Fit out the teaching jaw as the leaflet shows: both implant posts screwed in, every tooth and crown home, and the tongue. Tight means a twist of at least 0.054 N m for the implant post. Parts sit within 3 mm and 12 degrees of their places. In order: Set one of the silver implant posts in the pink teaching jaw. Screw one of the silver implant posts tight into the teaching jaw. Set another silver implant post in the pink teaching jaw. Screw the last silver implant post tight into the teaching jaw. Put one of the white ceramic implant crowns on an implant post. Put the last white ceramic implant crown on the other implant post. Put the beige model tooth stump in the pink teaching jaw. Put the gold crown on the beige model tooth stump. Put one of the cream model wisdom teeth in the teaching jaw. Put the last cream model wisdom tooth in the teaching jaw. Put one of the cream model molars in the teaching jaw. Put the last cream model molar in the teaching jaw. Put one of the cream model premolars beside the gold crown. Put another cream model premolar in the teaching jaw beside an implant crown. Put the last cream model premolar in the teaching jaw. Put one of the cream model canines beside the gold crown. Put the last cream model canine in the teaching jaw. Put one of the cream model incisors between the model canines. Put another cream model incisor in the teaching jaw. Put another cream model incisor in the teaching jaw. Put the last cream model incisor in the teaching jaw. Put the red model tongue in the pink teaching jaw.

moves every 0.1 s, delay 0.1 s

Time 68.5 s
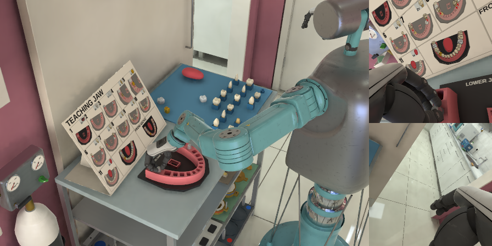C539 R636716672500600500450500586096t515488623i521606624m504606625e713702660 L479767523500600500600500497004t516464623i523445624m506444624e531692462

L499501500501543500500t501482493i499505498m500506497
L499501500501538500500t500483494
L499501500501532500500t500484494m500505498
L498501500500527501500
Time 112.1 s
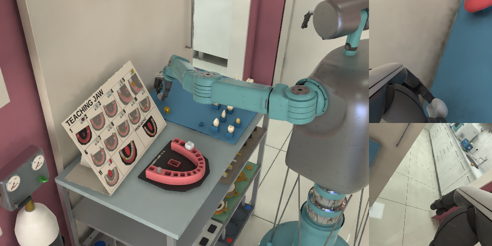C539 R636716672500600500450500586096t515488623i521606624m504606625e713702660 L477769634483598490551500414014t515475624i516435625m507456568e519704550

L514476459499508499500e482478447
L517487452500509499500
L518494449500510499500m500499499
L517499448499511499500
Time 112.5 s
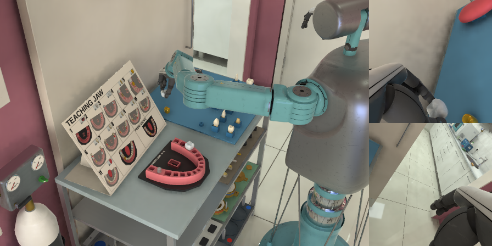C539 R636716672500600500450500586096t515488623i521606624m504606625e713702660 L482758618481598492542501409014t515475624i516435625m507456566e511695530

L514500448499511499500
L510501447500511499500
L507501446500512499500
L504501446499513499500
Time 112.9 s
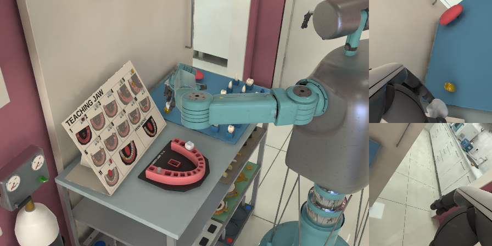C539 R636716672500600500450500586096t515488623i521606624m504606625e713702660 L487757597480598495527501404015t515475624i516435625m507455566e510695505

L501501446499513499500
L498501446499514499500
L496501446500514499500
L494501446500514499500
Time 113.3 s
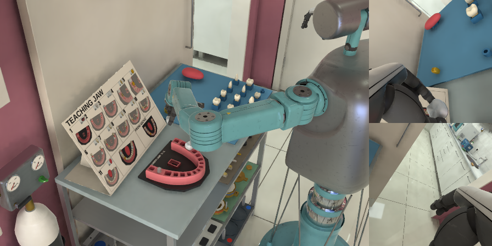C539 R636716672500600500450500586096t515488623i521606624m504606625e713702660 L487757574480598498509500400015t515475624i516435625m507455566e516696483

L493501446500514500500
L493500446500514500500
L493500446499514500500
L493500447499514499500
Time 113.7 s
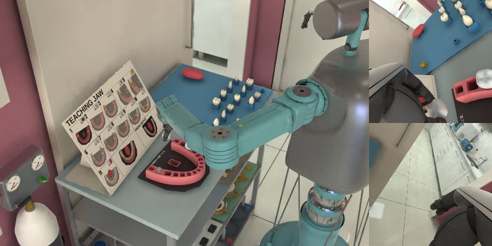C539 R636716672500600500450500586096t515488623i521606624m504606625e713702660 L484757552480598503489500401015t515475624i516435625m507455566e526697468

Re500500500 L493501449500513499500e516505484
L494501456500512500500
L495501464499510500500
L496503472499507500500
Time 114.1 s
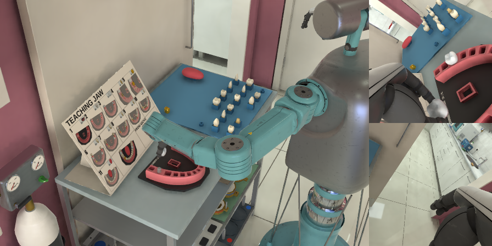C539 R636716672500600500450500586096t515488623i521606624m504606625e713702660 L481757531481598507470501405015t515475624i516435625m507455566e532698460

L497505480499505500500t501493499i500506499
L498505489
L499502496
hold
